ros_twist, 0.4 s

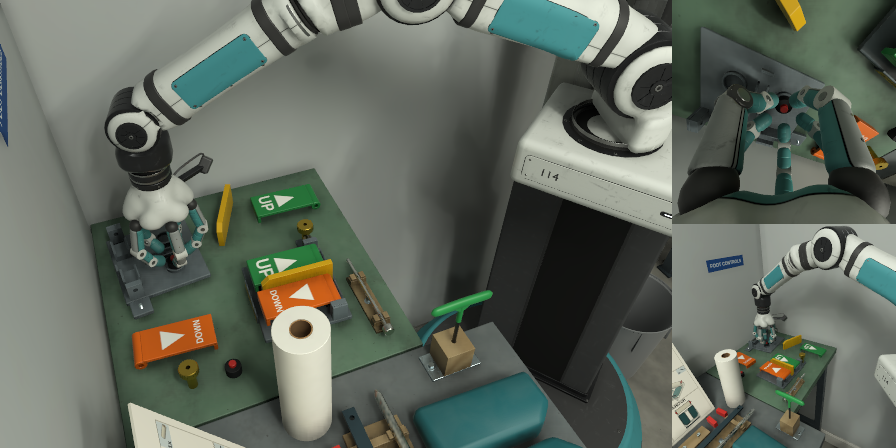R 490 -539 51, 0 0 -100, 87 50 0, 32, tips 0 -24 146, 23 -8 146, 14 19 146, -14 20 146, -23 -7 146. Base. Camera 918 59 754, -61 -40 -69, -54 84 0

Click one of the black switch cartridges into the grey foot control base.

twist: {linear: {x: 0.001, y: 0.000, z: -0.015}, angular: {x: 0.00, y: 0.00, z: 0.00}}
gripper: {position: 0.027}
thumb: {thumb_x: 0.000, thumb_y: 0.006, thumb_z: -0.002}
index: {index_x: -0.009, index_y: 0.003, index_z: -0.004}
middle: {middle_x: -0.009, middle_y: -0.009, middle_z: -0.005}
ring: {ring_x: 0.008, ring_y: -0.009, ring_z: -0.005}
little: {little_x: 0.009, little_y: 0.002, little_z: -0.004}
cmd_vel: {linear: {x: 0.000, y: 0.000}, angular: {z: 0.000}}
